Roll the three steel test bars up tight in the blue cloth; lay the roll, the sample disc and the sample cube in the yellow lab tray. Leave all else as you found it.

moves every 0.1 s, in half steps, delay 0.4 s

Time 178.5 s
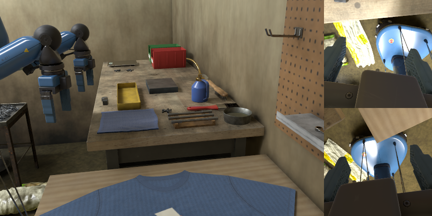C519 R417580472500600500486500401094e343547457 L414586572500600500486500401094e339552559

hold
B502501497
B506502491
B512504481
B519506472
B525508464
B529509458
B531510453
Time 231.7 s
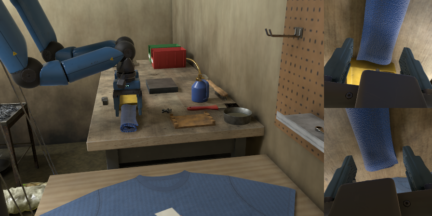C519 R465598519500600500600500510073e393548487 L461598554500600500401500490073e384547573

R497512499 L497512499
R496528500499500503500 L497526499499500503500
R495540498 L495538498
R496546500499498503500 L496544500499500503500
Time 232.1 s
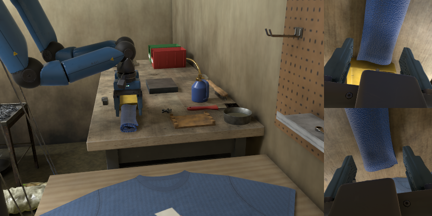C519 R465598519500600500600500510073e393548487 L461598554500600500401500490073e384547573

R496542500499498503500 L496542500500500504500
R497530499499500503500 L497532499
R497516499 L497516499
hold
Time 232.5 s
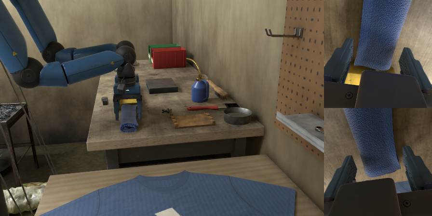C519 R464604519498600500600502510073e392549487 L460603554499600500401499490073e384547573

hold
R500500500500500500478 L500500500500500500478
R500500500
hold
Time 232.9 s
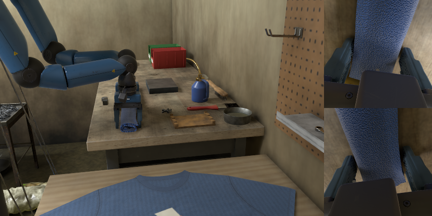C519 R464611519496600499599504510073e393548487 L460610554497600500401497490073e384547573

hold
hold
R500500500500500500497
hold
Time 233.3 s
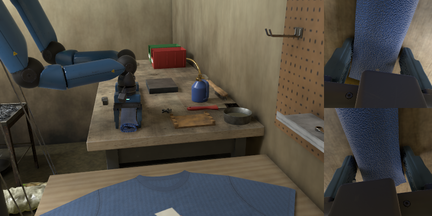C519 R463611519497600499599503510073e393548487 L460610554497600500401497490069e384547573

hold
R500498500500500500494 L498500501500500500492
R500496500501500497500 L498496501500500496500
R498494501501500493494 L500494500501500493490
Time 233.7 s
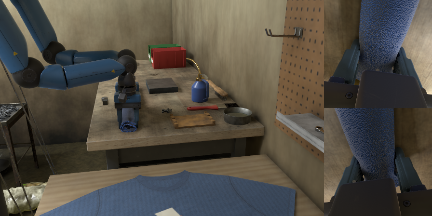C519 R464611519496600499599504510050e393548487 L460610554497600500401497490051e384547573

R497492499501500488500 L500492500502500490500
R497492499503500487493 L500490500501500488490
R500490500501500488500 L500490500501500488490
R500490500500500491490 L500490500501500488490
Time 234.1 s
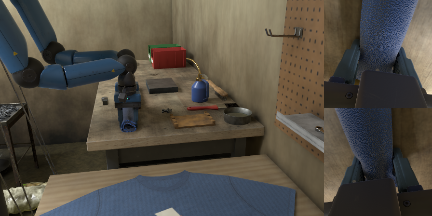C519 R464610519497600499599503510045e392549487 L460610554498600499401498490051e383547573

R500490500501500493490 L498490501501500493490
R500494500501500493490 L498494501500500496490
R502494499500500496490 L503494501501500497490
R502492499500500500490 L500492500502500499490
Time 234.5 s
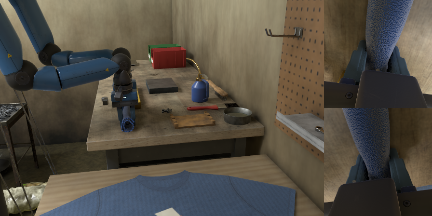C519 R463609519506600500599494510034e388550485 L460608554506600500401506490034e379549574

R500490500500500500490 L500490500500500500490
R500490500500500500490 L500492500500500500490
L498494501
hold
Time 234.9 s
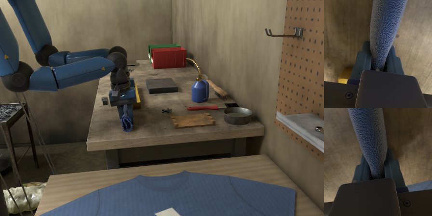C519 R463607519510599501599490510022e385551484 L460607554510599501401510490022e376549574

hold
hold
R500484500 L500482500
R500466500 L500464500
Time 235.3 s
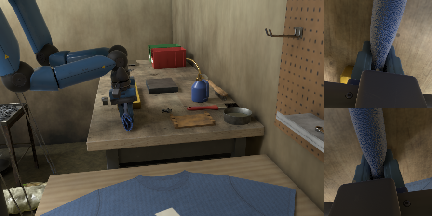C519 R464606519510599501599490510021e385551484 L460605554510599501401510490022e377549574

R498448501 L499450503
R496440506 L497442508
R497448526 L496446527
R495460547 L493460548
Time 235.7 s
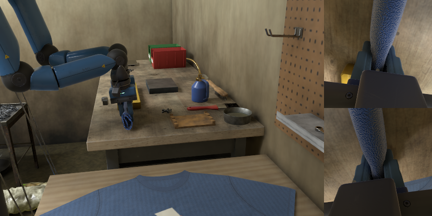C519 R464603519510599501599490510021e386551484 L460603554510599501401510490022e377549574

R493478566 L491478567500498500500
R493492580500498500500 L489492581
R491498585 L489500586
R491500585 L489500586500498500500
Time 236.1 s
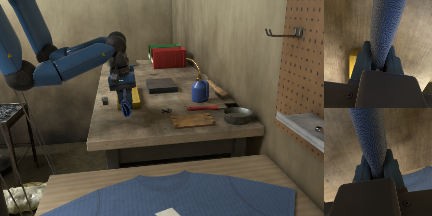C519 R463592523510599501599490510021e387550485 L459592558510599501401510490022e377549575

R491500585 L489500586
R491500585500498500500 L489500586
R491500585 L489500584
R491500585 L489500584502498499500
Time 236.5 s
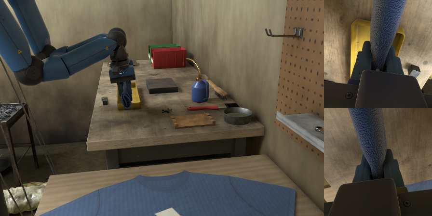C519 R461591541510599501599490511021e391548492 L457591575510599501401510489022e374550579

R491500585 L489500586
R491500585 L489500586
R492504582500498500500 L490502583
R494508577 L491506576500498500500
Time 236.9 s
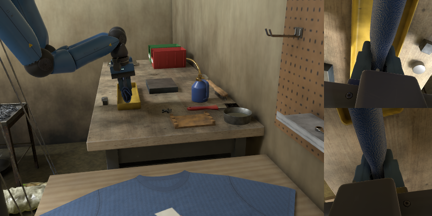C519 R459591559510599501599490512021e396544503 L455591594510599501401510488022e372551583

R499518552 L497516551
R503524523 L503522523
R502518504 L503514505
R501504497 L501502497502500499500
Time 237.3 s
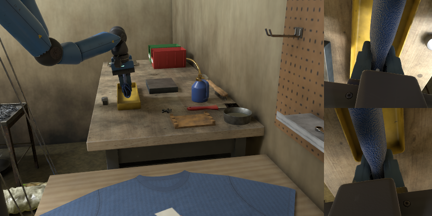C519 R457592578510599501599490513021e400537514 L453592612510599501401510487022e372551588

hold
hold
hold
hold
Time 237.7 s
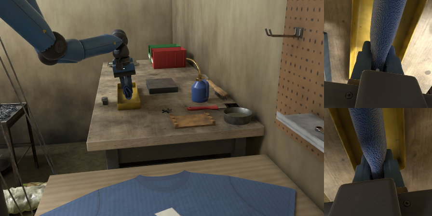C519 R458596583510599501599490513021e402532520 L453596618510599501401510487022e373550590

R500518500499500503500 L500516500499500503500
R499536498501500506500 L499534498498500505500
R499538498501500506500 L499538498500500504500
R500532500499500503510 L500532500501500502510
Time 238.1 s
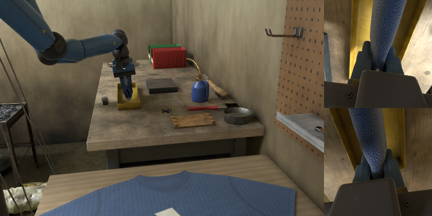C519 R458596583510599501599490513021e402532520 L453596617511599501401511487022e373550589

R500520500500500500504 L500520500501500502503
R498510501500500500511 L498510501500500500510
R497504499 L498504501498500501500
R499504498499500503520 L497506499499500503508
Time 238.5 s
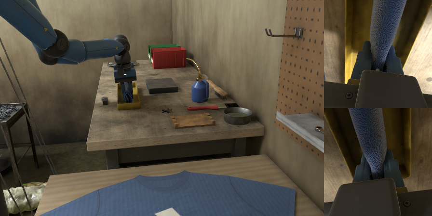C519 R458603583507600501599493514021e404531521 L453603617507600501401507487022e374550590

R500508500500500504500 L499508498500500504500
R500508500500500504516 L502508499500500504508
R500508500500500504500 L503508501500500504500
R500506500500500504510 L500506500500500504510
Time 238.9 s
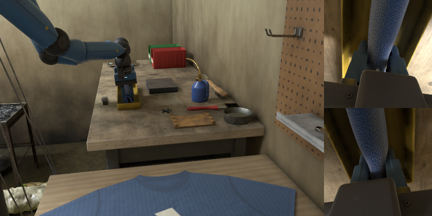C519 R458606583506600500599494513026e405529522 L453606617506600500401506487038e374550590

R500504500498500505500 L497504499500500504500
R499504498498500505508 L497504499498500505508
hold
R500498500 L500498500
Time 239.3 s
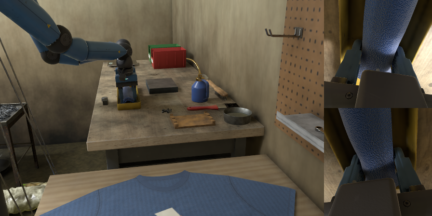C519 R458608583503600500599497514055e407527524 L453607617503600500401503487055e376549590

R500490500 L500490500
R500480500 L500480500
R500472500 L500470500
R500466500 L499464498
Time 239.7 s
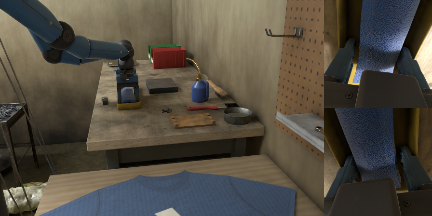C519 R458608583500600499599500514066e409524525 L453608617500600499401500487066e378549591

R497464499 L499464498
R497466499 L500466500
R500478500 L500478500
hold
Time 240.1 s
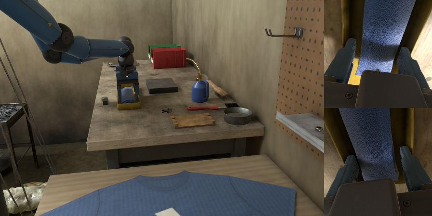C519 R458604583500600499599500514066e408526524 L453603617500600500401500487066e378549591

hold
hold
R490488489 L486500494500500500483
R478476475 L466498486
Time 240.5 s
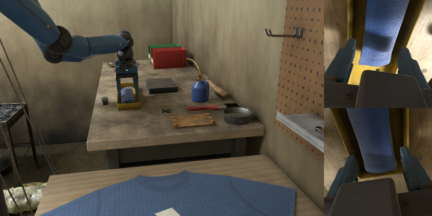C519 R458598583500600499599500514066e407528523 L453597617500600500401500487066e378549591

R462462456 L442496473
R449450443 L422496465
R453456447 L412496459
R469470464 L413496461
R485484483 L432498471
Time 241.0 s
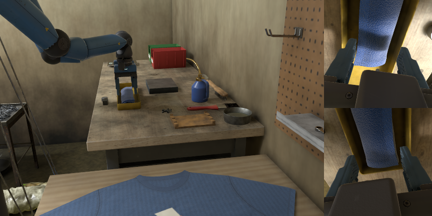C519 R456596581500600499599500514066e404531520 L450598616500600499401500487057e375550590

L458500483
L480502492
hold
hold
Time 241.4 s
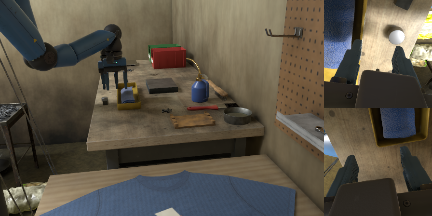C519 R447587570500600500599500514066e396540510 L432597608500600500401500487049e357553583

hold
hold
hold
R500500500 L500512500
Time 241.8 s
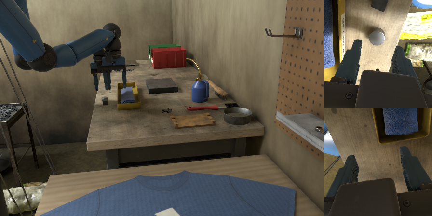C519 R447586570500600499599500514066e396541510 L426597605500600500401500487049e351553581

L500528500
L499542498
L500548500
L500544500
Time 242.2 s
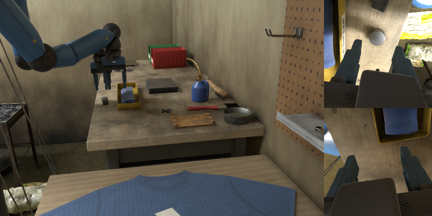C519 R446586570500600499599500514066e396541510 L426597605500600500401500487049e351553581

L499532498500500500460
L499518498500500500460
L500510500502500499460
hold
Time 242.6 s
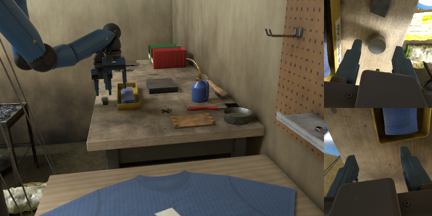C519 R447586570500600499599500514066e396541510 L426605605500600499401500487049e350553581

L500500500500500500460
L500498500500500500468
hold
hold
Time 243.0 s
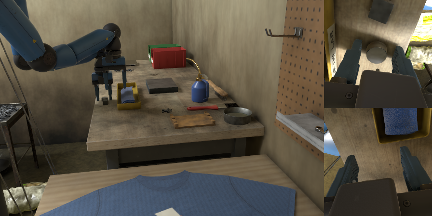C519 R447586570500600499599500514066e396541510 L426610605500600500401500487046e350553581

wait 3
L497482499
L501462502
L508438512
L520426526
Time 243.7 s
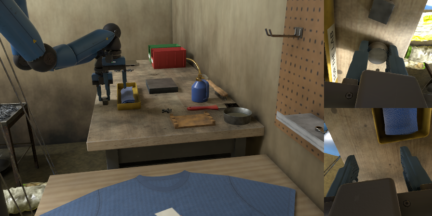C519 R447586570500600499599500514066e396541510 L426610605500600500401500487030e350553581

L539448552
L557480574
L565496584
L565498586
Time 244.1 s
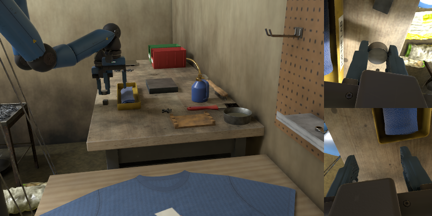C519 R446586570500600499599500514066e396541510 L427600607500600500401500487030e351553581

L563500585
L556500577
L539510552
L520518526
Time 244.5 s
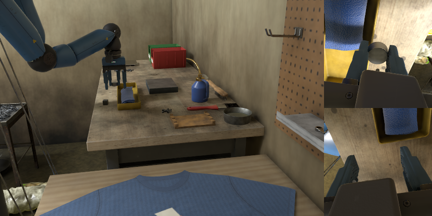C519 R447586570500600499599500514066e396541510 L439596623500600500401500487030e366552588

L506514508
hold
L499500498
hold
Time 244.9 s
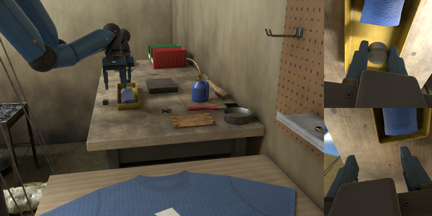C519 R447586570500600499599500514066e396541510 L450598637499600500401499487030e380547598

L500500500
L500510500
L500520500
L499532498
L499538498
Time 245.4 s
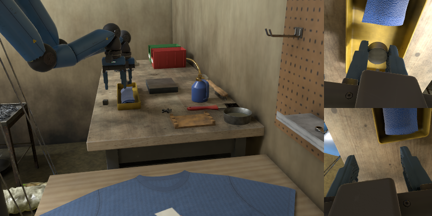C519 R447586570500600499599500514066e396541510 L450599638500600500401500487030e381547598

L499532498
L500522500500500500511
L500514500
hold
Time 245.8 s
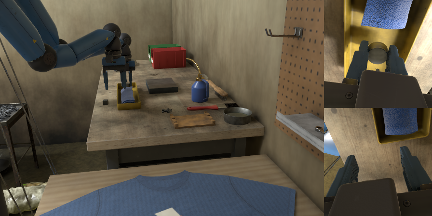C519 R447586570500600499599500514066e396541510 L450603638500600500401500487030e381547598

hold
hold
hold
hold
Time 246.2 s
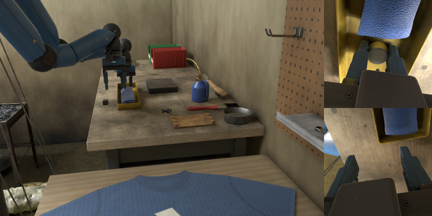C519 R447586570500600499599500514066e396541510 L450609638500600500401500487030e381547598

R499500485 L500486500
R500500464 L499466498500500500497
R500500437 L493442486
R499500413 L484432468500502500500
R500500402 L472452440500506500500
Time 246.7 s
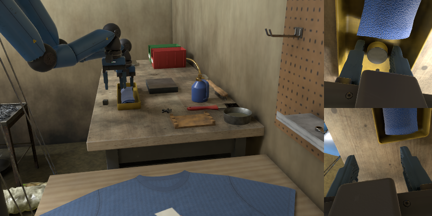C519 R447586570500600499599500514066e396541510 L450609638500600500401500487041e381547598

R500500397 L462480416498510501500
R500502397502500499500 L460498406498512501500
R501502399501500497500 L458502407500512500500
R502502401500500496500 L458502407500512500500
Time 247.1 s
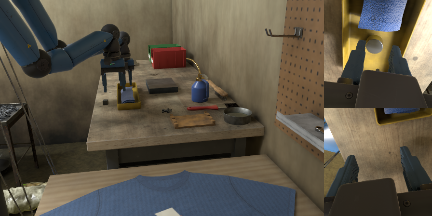C519 R447586557500600500599500514066e392545501 L449598635500600500401500487038e379548596

R502500401500500496500 L458502407498510501500
R501500399 L460504411498510501500
R501502399 L462502416498510501500
R501502399499500498500 L472502436
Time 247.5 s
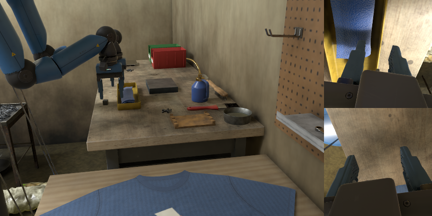C519 R447586534501600501599499514066e385550488 L441596615500600500400500495038e367552587

R502502401498500496500 L484502459500504500500
R503502403498500496500 L493500481
R503500407 L497500495
R501500430497500499500
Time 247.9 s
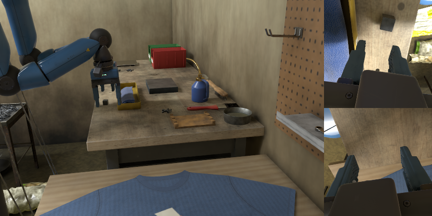C519 R447587512503600502599497514066e377553480 L432597596500600500400500503038e354553582

R503500456
R503500479
hold
hold
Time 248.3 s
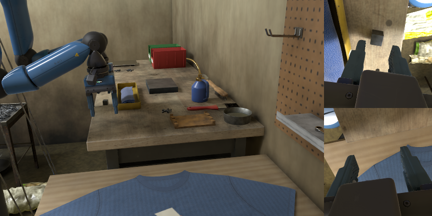C519 R448587491505600502599495514066e370553475 L429597590500600500400500505038e351553581

hold
hold
L500512500
L500528500500498500500
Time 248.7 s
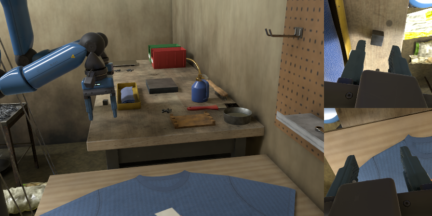C519 R448587485505600501599495514066e370553475 L430597590500600500400500505038e351553581

L500542500500496500500
L500548500500496500500
L500544500500496500500
L501532502499498498462
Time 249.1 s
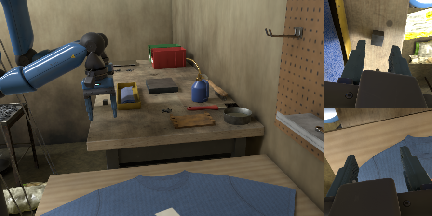C519 R448587485505600501599495514066e370553475 L430598590500600500400500505038e351553581

L501518502
L500510500500500500500
hold
hold
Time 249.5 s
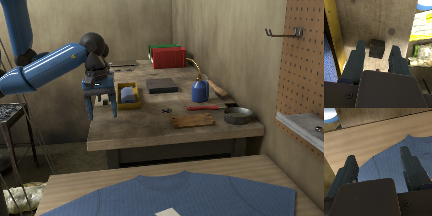C519 R448587485505600501599495514066e370553475 L430608590500600500400500502038e350553581

hold
hold
hold
L499484498
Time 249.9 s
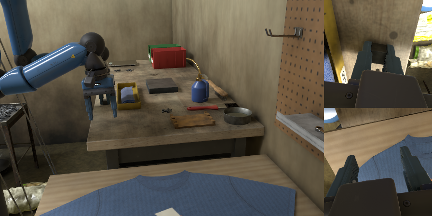C519 R448587485505600501599495514066e370553475 L430610590500600500400500502021e350553581

R500500500 L501464502
L504438513
L511426530
L522446561
L532478587
L537496600
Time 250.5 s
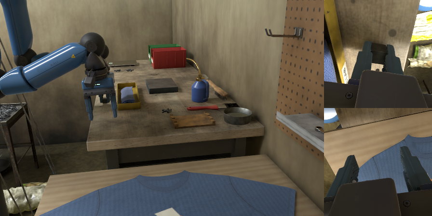C519 R448587485505600501599495514066e370553475 L430607590500600500400500502021e350553581

L538500602
L538502602
L537500600
L537498600
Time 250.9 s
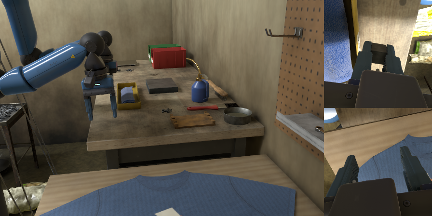C519 R448587485505600501599495514066e370553475 L434596602500600499400500502021e358553583

L537500600
L536500598
L534502590
L525510563
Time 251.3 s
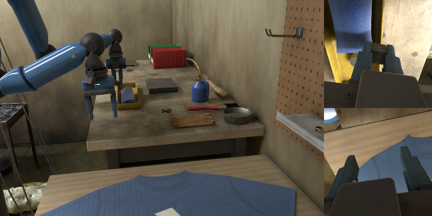C519 R448587485505600501599495514066e370553475 L442596625500600499400500502021e371551591

L512518532
L503514510
hold
hold
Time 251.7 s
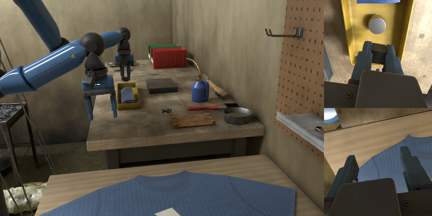C519 R448587485505600501599495514066e370553475 L450596646500600499400500502021e383545603

hold
L500512500
L500524500
L500532500
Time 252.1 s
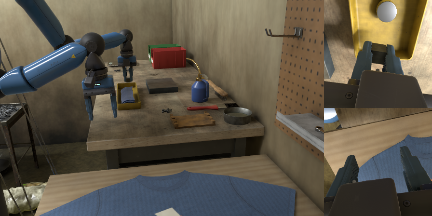C519 R448587485505600501599495514066e370553475 L451599651500600500400500502021e386543605

L500536500
L500532500
L500524500500500500510
L500512500
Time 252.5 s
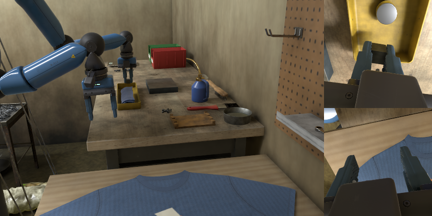C519 R448587485505600501599495514066e370553475 L451602650500600500400500502021e386543605

L500504500
hold
hold
L499500498
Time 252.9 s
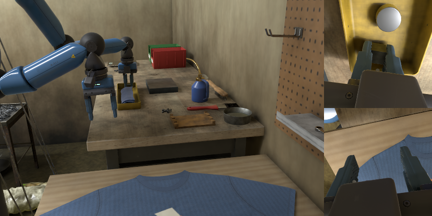C519 R448587485505600501599495514066e370553475 L452609650500600500400500502021e386543606

hold
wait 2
L498482501
L497460499
L490434494
